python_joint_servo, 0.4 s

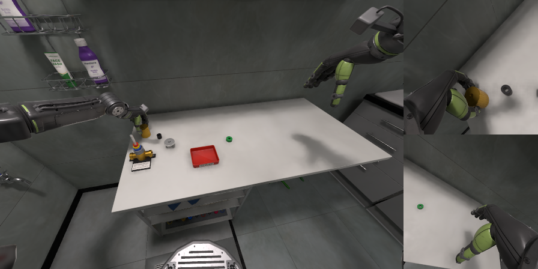R joints 100 66 -59 99 -99 98 -151, 474 -364 306, 0 0 -100, 100 0 0, 96, tips 15 -12 123, 21 106 124, 4 106 125, -13 107 122, -28 104 102. L joints 105 45 -120 81 79 -42 42, 626 284 51, 0 1 -100, -100 6 0, 44, tips 15 -14 125, 25 -74 126, 7 -72 125, -10 -42 56, -22 -42 51. Torso joints 305. Camera 105 -2 494, 72 -1 -69, -2 -100 0
right.servo_j([1.753, 1.154, -1.028, 1.722, -1.735, 1.710, -2.635])
right.gripper.move(0.096)
right.move_thumb(0.015, -0.012, 0.123)
right.move_index(0.021, 0.106, 0.124)
right.move_middle(0.004, 0.106, 0.125)
right.move_ring(-0.013, 0.107, 0.122)
right.move_little(-0.028, 0.104, 0.102)
left.servo_j([1.834, 0.792, -2.100, 1.422, 1.371, -0.732, 0.735])
left.gripper.move(0.044)
left.move_thumb(0.015, -0.014, 0.125)
left.move_index(0.025, -0.074, 0.126)
left.move_middle(0.007, -0.072, 0.125)
left.move_ring(-0.010, -0.042, 0.056)
left.move_little(-0.022, -0.042, 0.051)
torso.move(0.305)

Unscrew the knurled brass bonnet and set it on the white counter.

left.servo_j([1.862, 0.799, -2.079, 1.424, 1.408, -0.768, 0.690])
left.gripper.move(0.071)
left.move_thumb(0.015, -0.004, 0.125)
left.move_index(0.024, -0.089, 0.126)
left.move_middle(0.007, -0.090, 0.125)
left.move_ring(-0.010, -0.041, 0.062)
left.move_little(-0.022, -0.040, 0.055)
